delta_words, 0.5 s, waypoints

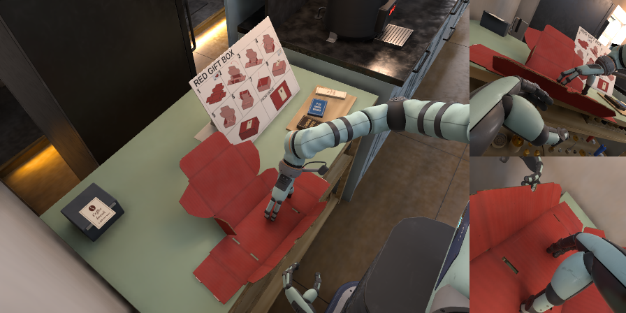R 72 839 480, -1 100 -1, -64 -1 -77, 80, tips 12 -5 104, 18 86 105, 4 89 105. L 118 826 284, 44 24 86, 89 0 -46, 40, tips 13 -13 105, 18 -66 105, 3 -66 105. Base. Camera 853, -6 78 62, 100 7 0

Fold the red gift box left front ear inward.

R right 12 down 4 tipaway 1 ccw 7 tipright 1 close 8t501503500i499500500m502490502 L near 1 close 1t500500500i500500500m500501500 B500500500
